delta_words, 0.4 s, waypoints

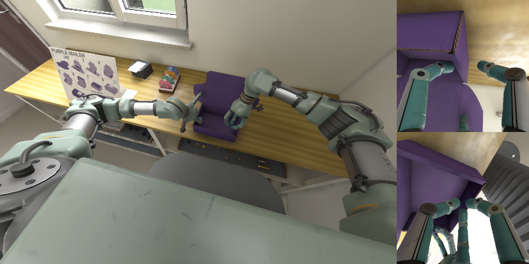R 165 548 368, -22 96 -15, -39 -23 -89, 13, tips 0 -15 147, 12 8 146, -12 7 147. L -10 580 455, 36 79 50, -91 42 -1, 102, tips 0 37 146, 25 -13 146, -97 -55 128. Base. Head 15 59. Camera 659, 0 86 51, 100 0 0

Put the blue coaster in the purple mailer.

R up 4 tipaway 0 open 1t500500500i501500500m500500500 L left 31 up 51 near 15 tipaway 0 open 1t500500500i498500500m500500499 B500500500 E499500
